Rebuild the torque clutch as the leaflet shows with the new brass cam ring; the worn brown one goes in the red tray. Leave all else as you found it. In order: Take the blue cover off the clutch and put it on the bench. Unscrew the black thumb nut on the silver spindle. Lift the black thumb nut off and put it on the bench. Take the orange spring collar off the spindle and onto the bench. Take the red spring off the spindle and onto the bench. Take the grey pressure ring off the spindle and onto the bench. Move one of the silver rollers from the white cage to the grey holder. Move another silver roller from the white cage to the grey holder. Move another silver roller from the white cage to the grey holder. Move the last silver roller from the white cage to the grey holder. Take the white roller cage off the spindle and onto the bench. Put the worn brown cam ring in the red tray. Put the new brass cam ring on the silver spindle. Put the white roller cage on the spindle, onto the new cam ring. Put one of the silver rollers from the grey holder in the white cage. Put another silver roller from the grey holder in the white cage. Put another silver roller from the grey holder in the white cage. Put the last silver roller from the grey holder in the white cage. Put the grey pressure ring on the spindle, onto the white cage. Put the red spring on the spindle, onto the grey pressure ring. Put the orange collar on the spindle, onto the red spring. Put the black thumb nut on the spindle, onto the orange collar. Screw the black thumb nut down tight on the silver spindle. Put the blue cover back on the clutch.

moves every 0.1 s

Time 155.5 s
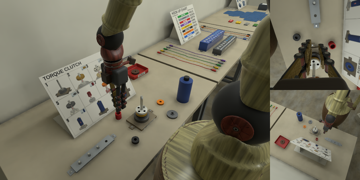C537 R478615380501600501430500572019e526463338

R469531469499512502500
R469533470499512502500
R471534471499511501500
R473536472500510501500
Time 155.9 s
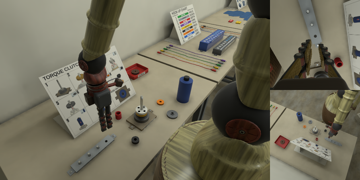C537 R465628368501600500444500583019e512471340

R476538475500509501500
R480537480499507502500
R489531488499504502500
R496523495500502502497
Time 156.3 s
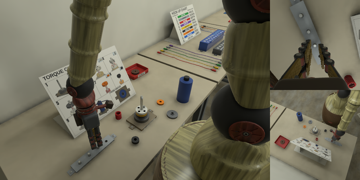C537 R456644359501600500452500588019e498481340

R501514498
R502508499
R501502500500500501507
hold
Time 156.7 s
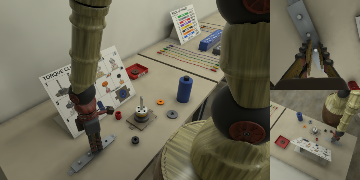C537 R456648359500600500453499588016e495484341

R500499500500500500485
R501499500
hold
hold
hold
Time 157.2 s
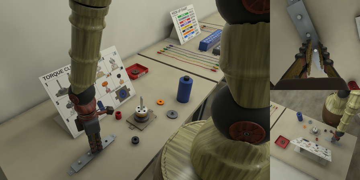C537 R456648359500600500453500588016e495484341

hold
hold
hold
hold
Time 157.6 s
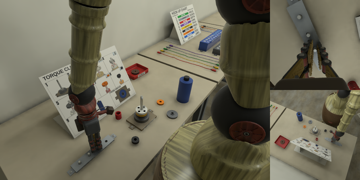C537 R456648359500600500453500588009e495484341

hold
hold
hold
hold
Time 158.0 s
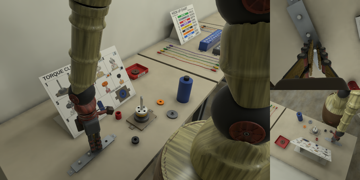C537 R456648359500600500453500588008e495484341

hold
hold
hold
R502498501
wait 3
R501492500
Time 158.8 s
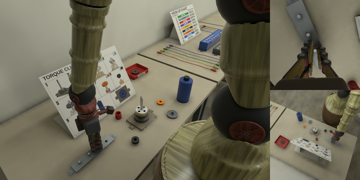C537 R456648359500600500453500588008e495484342

R502484500
R504477502
R508475506
R518477516
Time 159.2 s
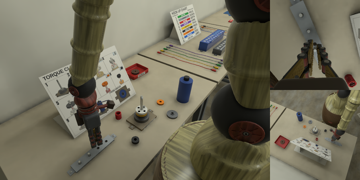C537 R457640360499600501453499588008e501478340

R530481526
R538484533
R541485536
R542487537
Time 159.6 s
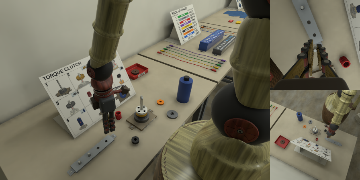C537 R471634373499600500453500588008e513473345

R542489537
R542490537
R542491536
R540493534
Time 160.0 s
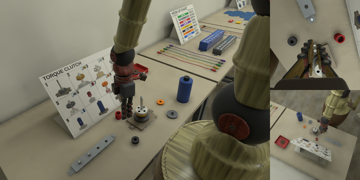C537 R488630388499600500453500588008e523470350

R536496531
R525501522
R514503512
R506503504
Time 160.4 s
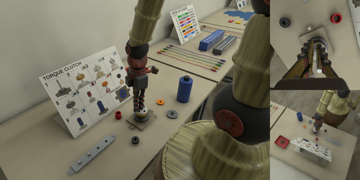C537 R499630398499600500453500588008e528470355

hold
hold
R501498499
hold
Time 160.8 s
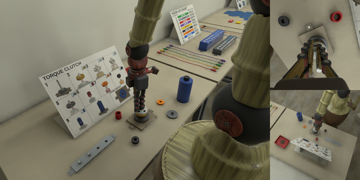C537 R499630398500600500453500588008e528470355

R500500500
R500502500
R500503499
R501504499
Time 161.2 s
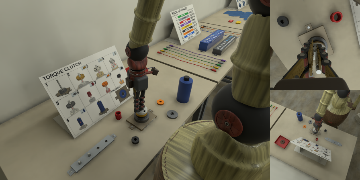C537 R499632398500600500453500588008e528471356

R501504499
R501505500
R501504500500500500506
hold
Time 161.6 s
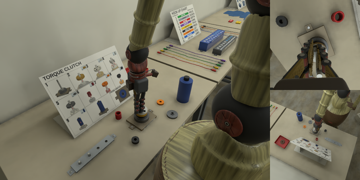C537 R499634398500600500453500588008e526473357

R501499500500500500514
R501498499500500500509
hold
hold
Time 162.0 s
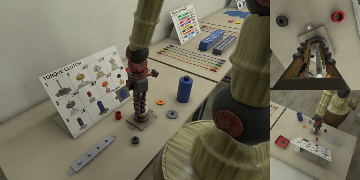C537 R499634398500600500453500588022e526473357

R500499500
hold
hold
hold
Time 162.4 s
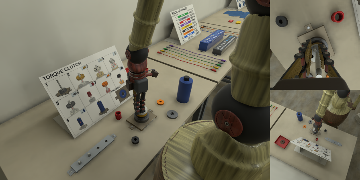C537 R499634398500600500453500588018e526473358

R501491499
R500483498
R496474495500503500504
R490470488500507500500
